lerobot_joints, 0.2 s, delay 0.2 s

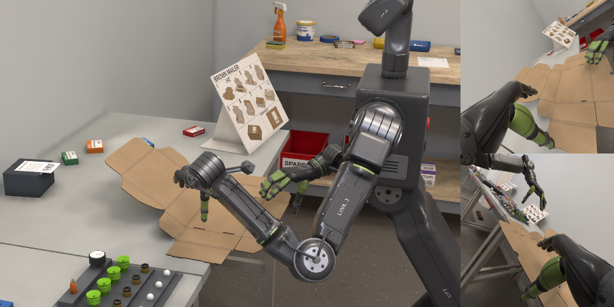R joints -21 39 -32 137 12 -24 6, 296 -46 879, 41 40 -82, 57 59 57, 96, tips 16 -13 123, 21 104 125, 4 106 125, -13 107 122, -28 104 102. L joints 18 38 8 110 84 -86 -35, 447 248 1001, 15 -31 -94, -51 79 -34, 96, tips 15 12 123, 21 -101 126, 4 -106 125, -12 -107 122, -28 -105 102. Torso joints 450. Base. Camera -28 1659 1704, 25 -90 -36, -96 -27 1
{"right_j1.pos": -20.9, "right_j2.pos": 38.9, "right_j3.pos": -31.7, "right_j4.pos": 136.8, "right_j5.pos": 11.6, "right_j6.pos": -24.5, "right_j7.pos": 6.1, "right_grip.pos": 100, "right_thumb_x.pos": 15.5, "right_thumb_y.pos": -12.5, "right_thumb_z.pos": 122.9, "right_index_x.pos": 21.3, "right_index_y.pos": 104.0, "right_index_z.pos": 124.8, "right_middle_x.pos": 3.7, "right_middle_y.pos": 106.0, "right_middle_z.pos": 125.2, "right_ring_x.pos": -12.6, "right_ring_y.pos": 106.6, "right_ring_z.pos": 121.5, "right_little_x.pos": -28.3, "right_little_y.pos": 104.3, "right_little_z.pos": 102.3, "left_j1.pos": 18.4, "left_j2.pos": 38.1, "left_j3.pos": 7.5, "left_j4.pos": 109.5, "left_j5.pos": 84.2, "left_j6.pos": -85.7, "left_j7.pos": -35.5, "left_grip.pos": 100, "left_thumb_x.pos": 15.4, "left_thumb_y.pos": 12.3, "left_thumb_z.pos": 122.9, "left_index_x.pos": 20.6, "left_index_y.pos": -101.2, "left_index_z.pos": 125.6, "left_middle_x.pos": 4.1, "left_middle_y.pos": -106.4, "left_middle_z.pos": 125.4, "left_ring_x.pos": -12.3, "left_ring_y.pos": -106.8, "left_ring_z.pos": 121.9, "left_little_x.pos": -28.1, "left_little_y.pos": -104.5, "left_little_z.pos": 102.1, "t1.pos": 449.9, "forward.pos": 0.0, "left.pos": 0.0, "turn_left.pos": 0.0}

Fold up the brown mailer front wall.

{"right_j1.pos": -20.8, "right_j2.pos": 39.0, "right_j3.pos": -31.8, "right_j4.pos": 136.6, "right_j5.pos": 11.7, "right_j6.pos": -24.3, "right_j7.pos": 6.1, "right_grip.pos": 100, "right_thumb_x.pos": 15.6, "right_thumb_y.pos": -12.5, "right_thumb_z.pos": 123.1, "right_index_x.pos": 21.1, "right_index_y.pos": 105.1, "right_index_z.pos": 124.6, "right_middle_x.pos": 3.7, "right_middle_y.pos": 106.0, "right_middle_z.pos": 125.2, "right_ring_x.pos": -12.5, "right_ring_y.pos": 106.7, "right_ring_z.pos": 121.5, "right_little_x.pos": -27.8, "right_little_y.pos": 104.0, "right_little_z.pos": 102.6, "left_j1.pos": 21.9, "left_j2.pos": 34.4, "left_j3.pos": -4.8, "left_j4.pos": 113.5, "left_j5.pos": 74.3, "left_j6.pos": -83.6, "left_j7.pos": -41.2, "left_grip.pos": 100, "left_thumb_x.pos": 15.2, "left_thumb_y.pos": 11.9, "left_thumb_z.pos": 122.9, "left_index_x.pos": 20.7, "left_index_y.pos": -104.9, "left_index_z.pos": 124.5, "left_middle_x.pos": 4.2, "left_middle_y.pos": -106.4, "left_middle_z.pos": 125.4, "left_ring_x.pos": -12.3, "left_ring_y.pos": -106.3, "left_ring_z.pos": 121.8, "left_little_x.pos": -28.0, "left_little_y.pos": -104.7, "left_little_z.pos": 102.2, "t1.pos": 449.9, "forward.pos": 0.0, "left.pos": 0.0, "turn_left.pos": 0.0}
